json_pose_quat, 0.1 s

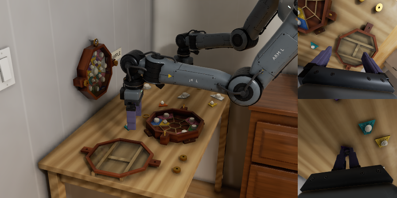R 431 -588 29, 0 0 -100, -82 58 0, 15. L 556 109 138, 0 0 -100, 0 100 0, 94. Base. Camera 341 1192 719, 14 -90 -42, -99 -15 0
{"right": {"position": [0.431, -0.588, 0.029], "rotation": [0.001, -0.460, 0.888, 0.001], "gripper": 0.015}, "left": {"position": [0.556, 0.109, 0.138], "rotation": [0.000, 0.000, -1.000, 0.000], "gripper": 0.094}, "base": [0.000, 0.000, 0.000]}

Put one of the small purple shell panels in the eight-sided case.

{"right": {"position": [0.430, -0.581, 0.055], "rotation": [0.001, -0.456, 0.890, 0.001], "gripper": 0.000}}
